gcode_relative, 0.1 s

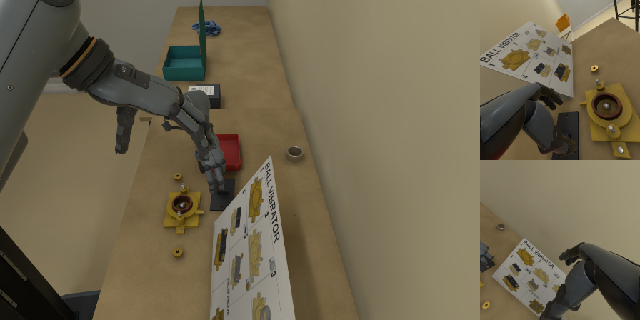R 483 -148 474, 0 0 -100, 100 0 0, 96, tips 17 -13 122, 29 106 123, 6 107 125, -18 107 121. L 540 144 92, -1 1 -100, -38 93 1, 72, tips 17 -2 124, 28 -91 125, 6 -92 124, -13 -40 66. Base. Camera 553 -529 778, 9 73 -68, 99 -12 -1

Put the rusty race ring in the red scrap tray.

T2 G91 G1 X-12.5 Y-4.8 Z0.1 A-0.1 B-0.2 C8.6 S75.7
